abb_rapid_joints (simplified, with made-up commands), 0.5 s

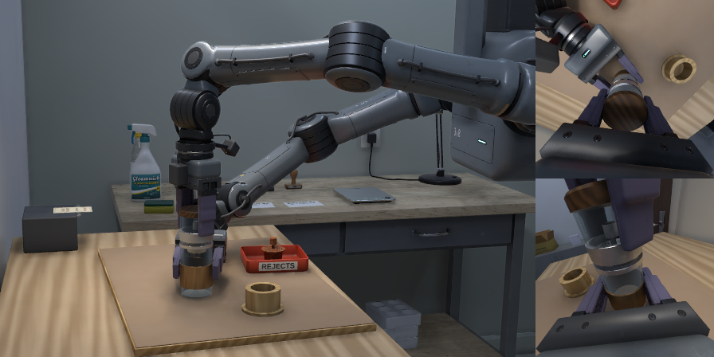R joints 66 20 -94 62 -2 37 -116, 622 87 1113, 14 97 -18, 99 -14 0, 60. L joints 104 2 -114 51 -81 26 167, 622 81 1194, 0 0 -100, -50 87 0, 60. Torso joints 586. Base. Camera 660 1487 1544, -12 -98 -19, -99 12 1
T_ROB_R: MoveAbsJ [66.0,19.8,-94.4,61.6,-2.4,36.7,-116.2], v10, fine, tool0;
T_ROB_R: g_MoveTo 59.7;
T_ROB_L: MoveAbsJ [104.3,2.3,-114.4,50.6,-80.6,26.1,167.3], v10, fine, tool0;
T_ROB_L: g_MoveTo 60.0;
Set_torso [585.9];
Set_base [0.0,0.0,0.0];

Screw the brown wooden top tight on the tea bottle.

T_ROB_R: MoveAbsJ [65.8,19.8,-94.2,61.6,-2.3,36.8,-116.1], v10, fine, tool0;
T_ROB_R: g_MoveTo 49.9;
T_ROB_L: MoveAbsJ [108.7,1.2,-124.6,55.0,-72.1,34.8,138.7], v100, fine, tool0;
T_ROB_L: g_MoveTo 50.2;
Set_base [-0.1,0.1,0.0];
